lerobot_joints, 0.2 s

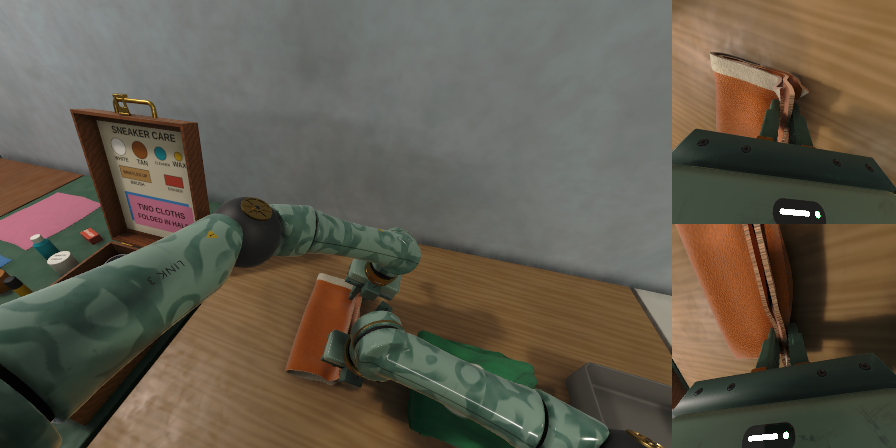R joints 51 9 -79 100 63 -93 109, 382 83 23, 19 31 -93, 6 -95 -31, 13. L joints 87 0 -117 56 110 -92 92, 545 92 22, 5 35 -94, 6 -94 -34, 14. Torso joints 325. Base. Head 17 40. Camera 151 24 591, 73 23 -64, 29 -96 0
{"right_j1.pos": 50.5, "right_j2.pos": 9.4, "right_j3.pos": -79.2, "right_j4.pos": 99.5, "right_j5.pos": 63.4, "right_j6.pos": -92.9, "right_j7.pos": 108.8, "right_grip.pos": 12, "left_j1.pos": 86.6, "left_j2.pos": 0.1, "left_j3.pos": -117.4, "left_j4.pos": 55.8, "left_j5.pos": 110.1, "left_j6.pos": -92.2, "left_j7.pos": 92.1, "left_grip.pos": 12, "t1.pos": 324.9, "forward.pos": 0.0, "left.pos": 0.0, "turn_left.pos": 0.0, "pan.pos": 17.1, "tilt.pos": 40.1}

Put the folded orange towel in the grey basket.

{"right_j1.pos": 51.3, "right_j2.pos": 8.5, "right_j3.pos": -79.2, "right_j4.pos": 99.5, "right_j5.pos": 65.0, "right_j6.pos": -95.5, "right_j7.pos": 110.4, "right_grip.pos": 6, "left_j1.pos": 87.7, "left_j2.pos": 1.9, "left_j3.pos": -116.8, "left_j4.pos": 58.4, "left_j5.pos": 110.3, "left_j6.pos": -91.9, "left_j7.pos": 92.3, "left_grip.pos": 7, "t1.pos": 324.4, "forward.pos": 0.0, "left.pos": 0.0, "turn_left.pos": 0.0, "pan.pos": 17.1, "tilt.pos": 40.2}
